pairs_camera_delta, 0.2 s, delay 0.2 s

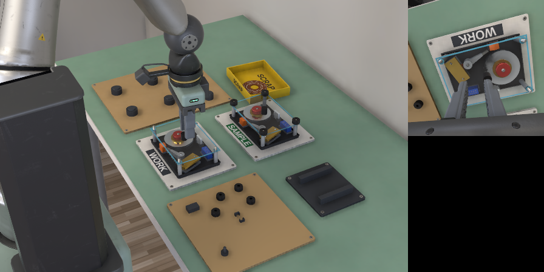R -35 -16 1305, 1 80 60, -31 -57 76, 23. Base. Camera 1657, -2 -80 -60

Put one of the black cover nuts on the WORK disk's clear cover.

position x=+52 y=+66 z=-79 rotation rx=+0.5 ry=+19.7 rz=+14.9 grip=+3 | base forward=+0 left=+0 turn_left=+0.0
